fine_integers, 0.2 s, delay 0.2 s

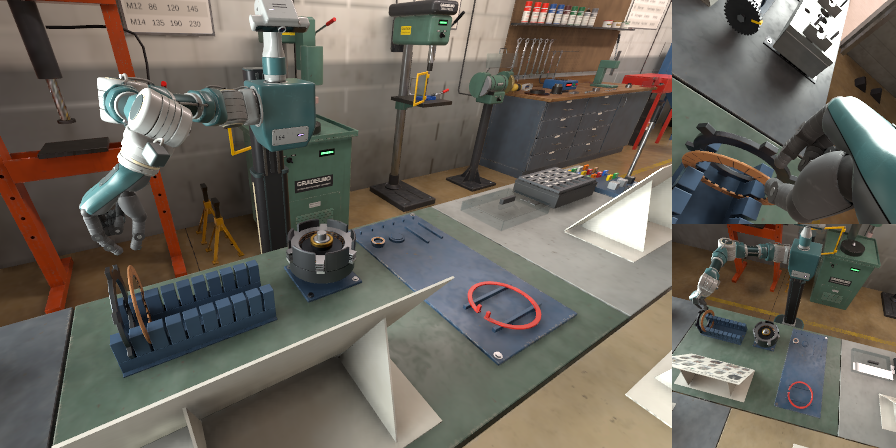R 585 -494 214, 0 3 -100, -3 -100 -3, 3, tips 15 34 124, 16 60 125, 7 43 74, -10 40 66, -21 39 60. Base. Camera 1167 -427 524, -75 45 -49, 50 86 2
58473,-49432,21355,-31138,532,-52,302,1508,3372,12395,1554,6012,12526,652,4335,7441,-968,3994,6625,-2147,3925,5969,0,0,0

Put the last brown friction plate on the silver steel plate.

58716,-50310,21213,-31361,226,-8,344,1500,3362,12397,1500,6046,12566,643,4398,7371,-970,3994,6634,-2111,3935,5918,1,0,0
